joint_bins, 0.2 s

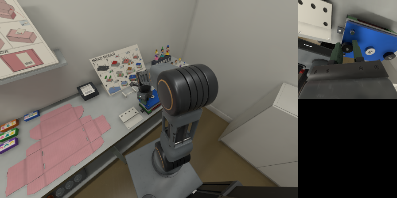R joints 6 4 123 0 53 -46, 405 -38 100, 0 0 -100, 64 -77 0, 29. Torso joints 367. Base. Head -27 49. Camera 10 132 611, 58 -30 -76, -45 -89 0

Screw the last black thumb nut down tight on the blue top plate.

128 127 129 128 128 213 0 128 128 128 128 128 128
